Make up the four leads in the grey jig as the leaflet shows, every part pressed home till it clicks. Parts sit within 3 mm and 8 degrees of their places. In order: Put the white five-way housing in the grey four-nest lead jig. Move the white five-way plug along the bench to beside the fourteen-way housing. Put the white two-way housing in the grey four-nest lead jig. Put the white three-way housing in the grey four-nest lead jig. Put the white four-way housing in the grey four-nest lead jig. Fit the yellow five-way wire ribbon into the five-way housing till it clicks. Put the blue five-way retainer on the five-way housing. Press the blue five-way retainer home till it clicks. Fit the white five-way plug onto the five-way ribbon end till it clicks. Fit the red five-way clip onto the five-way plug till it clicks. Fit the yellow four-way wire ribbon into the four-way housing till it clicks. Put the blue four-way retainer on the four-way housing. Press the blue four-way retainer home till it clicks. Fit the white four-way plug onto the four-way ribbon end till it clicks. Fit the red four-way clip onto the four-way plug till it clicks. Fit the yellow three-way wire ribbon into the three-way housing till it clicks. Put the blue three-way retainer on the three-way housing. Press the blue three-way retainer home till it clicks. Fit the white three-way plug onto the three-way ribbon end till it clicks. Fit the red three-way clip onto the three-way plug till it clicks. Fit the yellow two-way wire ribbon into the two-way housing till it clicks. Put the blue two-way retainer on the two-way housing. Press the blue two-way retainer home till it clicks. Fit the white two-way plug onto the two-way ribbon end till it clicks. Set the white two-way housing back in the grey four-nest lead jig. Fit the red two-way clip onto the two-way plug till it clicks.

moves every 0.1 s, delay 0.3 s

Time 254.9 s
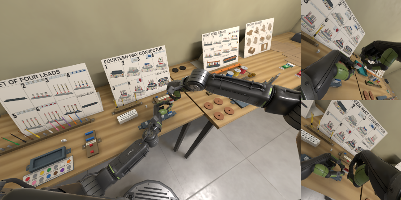C549 R527619359500600501455499589000t517540606i520551608m507544568r490541560l479540555e602562294 L526630357584505554555498416000t516460623i525448626m506448625r489457556l478458551e446631258 E506549

hold
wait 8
Lt500491497i498506498
Lt500494498i498504498m500503498
Lt499496499i498504499m500503499
Lt500497499i499503499m500502499r500500501
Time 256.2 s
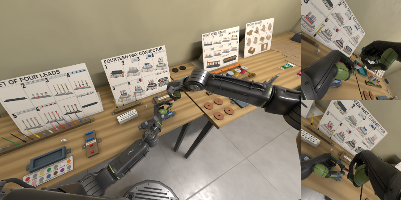C549 R527619359500600501455499589000t517540606i520551608m507544568r490541560l479540555e602562294 L526630357584505554555498416000t516460623i525448626m506448625r489457556l478458551e446631258 E506549

Lt500497499r500501502l501501501
Lt500498499i500502499m499501499r500501503l501501502
Lr500501503l501501503
Lt500498500
Li500501500m500501500
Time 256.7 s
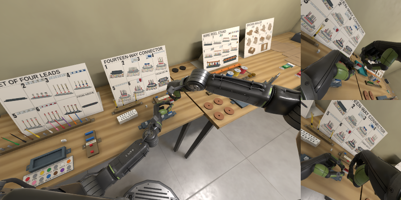C549 R527619359500600501455499589000t517540606i520551608m507544568r490541560l479540555e602562294 L526630357584505554555498416000t515462624i524449626m507448625r490458557l478458551e446631258 E506549

Lt500499500r500500499l500500499
Lt500501500i500499500m500499500
Lt500503499i500495500m500497499
Lt500505500m500495500
Lt500504500i500496500
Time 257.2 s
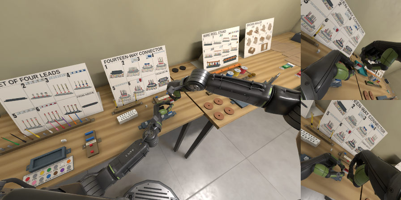C549 R527619359500600501455499589000t517540606i520551608m507544568r490541560l479540555e602562294 L526630357584505554555498416000t515463624i524448626m506448625r490459559l478459554e446631258 E506549

Lt500501500i500495499m500495500r500500502l500500502
Li500496500m500497500l500501504
hold
Lr500500502l501501504
Lr500500502
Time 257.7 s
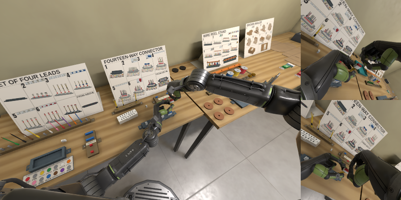C549 R527619359500600501455499589000t517540606i520551608m507544568r490541560l479540555e602562294 L526630357584505555555498416010t515467624i524442625m506441625r490459560l478460554e446631258 E506549

Lr500500502
Lr500500502l500500501
L498499499r500500502
R499496499 L492499496
R499493499 L486499493r500501501
L485499492t500501500r500501501
L487499493
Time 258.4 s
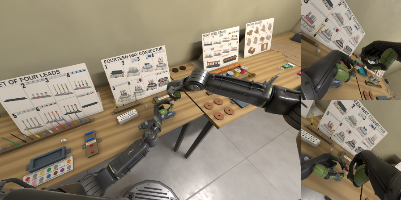C549 R527619359500600501455499589000t517540606i520551608m507544568r490541560l479540555e602562294 L526630357584505554555498416011t515466624i524440626m506440625r490459564l478461559e446631257 E506549

L492498495r500500501
hold
hold
hold
Lt500501501i499498501
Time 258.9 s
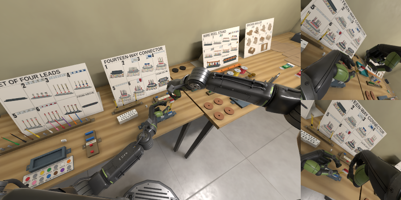C550 R526618356500600501455499589000t517540606i520551608m507544568r490541560l479540555e601562291 L519631352584505554554498416012t515467624i524440626m506440625r490460566l478461559e439632252 E506549

Lt500510503i499487503m500506494
Lt500526503i498472502m499517476
Lt500535500i495463498m500515461
Lt500534496i492469495m500506462
Li494482496m501501478
Li496493498m501501491
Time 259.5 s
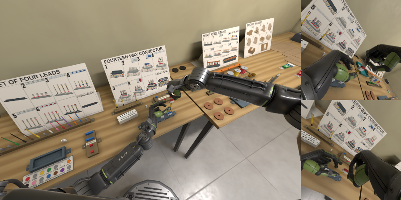C550 R526618356500600501455499589000t517540606i520551608m507544568r490541560l479540555e601562291 L519631352584505554554498416033t515485627i523419629m505454608r490460566l478461559e439632252 E506549

Lm501500495
hold
Rt501501501i500500501 Lm500499498
Rt500492510i497511512m500500501r500500501
Rt499475518i495532519m500499503r500500502l500500501
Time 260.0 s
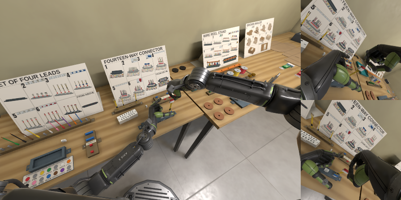C550 R526618356500600501455499589000t517540606i520551608m507544568r490541560l479540555e601562291 L519631352584505554554498416071t515512623i515394624m506457575r490460566l478461559e439632252 E506549

Rt497457516i496547513m499499505l500500502
Rt499461508i499540502m499500505r500500502
Rt500474500i501520497r500500502l500500502
Rt499488498i500507498r500500502
Rr500500502l500500502
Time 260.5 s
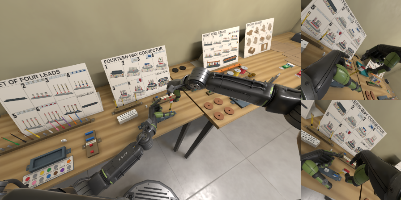C550 R526618356500600501455499589046t516507625i515593627m506543572r490541562l479540556e601562291 L519631352584505554554498416072t515512623i515394624m506456574r490460566l478461559e439632252 E506549

hold
Rt500499500r500499501
Rr500499501l500499501
hold
Rr500500501
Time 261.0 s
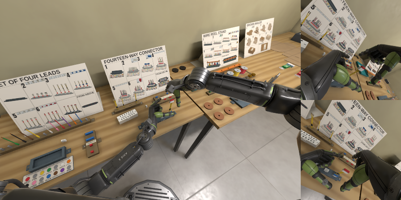C550 R526618356500600501455499589071t515488623i515605624m506544574r490540566l478539559e601562291 L519631352584505554554498416072t515512623i515394624m506456574r490460566l478461559e439632252 E506549

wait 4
R509500495500504501500t500506501i500494501 L490497501498500504500t500489501i500512502
R520502491500510502500t500511501i500489501 L480495503495500508500t500484502i500518502
R530504487499514503500t500514501i500487501 L471493503493500511500t500485501i500516501e458489524
R536505484499516503500t500512500i500487500 L467492504491501514500t500489500i500512500e452482529
R538506483499518503500t500512500i500487500 L464492505490502516500t500490500i500511500e454478529
R538506483499518504500t500513500i500487500 L465491504491502516500t500488500i500512500e459475527
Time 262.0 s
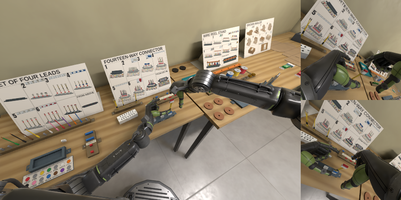C550 R532619354498600501464498593058t515497624i515596625m506544574r490540566l478539560e604563288 L513630353583514554554498416052t515500625i515409626m506456574r490460566l478461559e433631254 E506549

R538506483499518504500t500513500i500487500 L465492504491501516500t500489500i500512500e463474525
R539505483500518504500t500511500i500488500 L465491505490501515500t500491500i500512500e467472524
R539505482500518503500t500509500i500490500 L465491505490501515500t500491500i500508500e470471522
R539506482500518503500t500508500i500495500 L465490505491501516500t500490500i500506500
R538506483500518504500t500503500i500497500 L465491505491501516500t500499499i500504499
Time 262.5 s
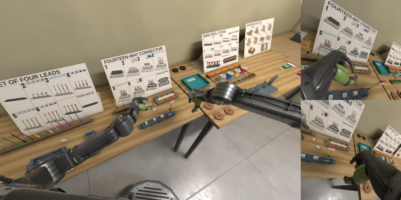C550 R553623345491600501497499600028t515516625i515576625m506544574r490540566l478539560e617565273 L494627355575546547553499415026t515483625i515427626m506456574r490460566l478461559e410620269 E506549

R538506483501518504500t500503500i500498500 L465490505491501515500t501494498i501510498m500500498r500500499l501500499
R538505482501518503500t500503499i500495499l501500500 L466490506491501515500t500497499i500503499m499500500r500501500l501500500
R538506482501518503500t500501500i500499500 L466490506491501516500t501490499i501506499m500500499r500500499l500500499
R538506482501517503500t500506499i500495499r500500499l500500499 L466490506491501516500t501487497i501510497m500500497r500500497l500500497e488474513
R538505483502517503500t500499500i500501500r499500500l500500501 L466490506491501516500t500500501i499496501m500500501r500500501l500500501e489475512
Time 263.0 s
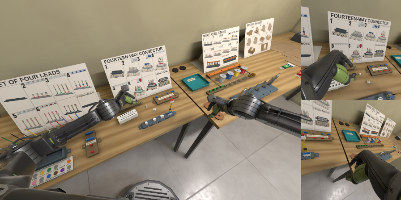C550 R574627336484599507531499595016t515525625i515568625m506544574r490540566l478539560e626565256 L474623358558573536552500415011t515473624i516439624m506456573r490460566l479461559e396605278 E506549

R535505484502517503500t500499500l500500501 L465491506491501516500e492478511
R531505485502515503500 L466493505491501516500m500500502r500500502l500500502
R524503488501512502500 L471499505492501514500
R517501492501508501500r501500500l500500499 L478506504493500512500
R508500496501504500500 L487512502495500508500
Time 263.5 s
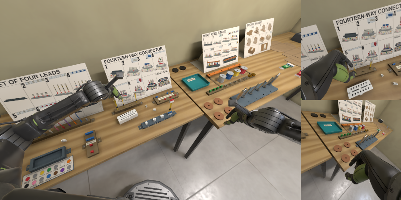C550 R596630327481597516562499578014t515526624i516567625m506544574r489540566l479539560e631562238 L452619361531593519551501414008t515470624i515437625m506456574r490460566l479461560e389589285 E506549

L496514500498500504500
L499509499
hold
hold
hold
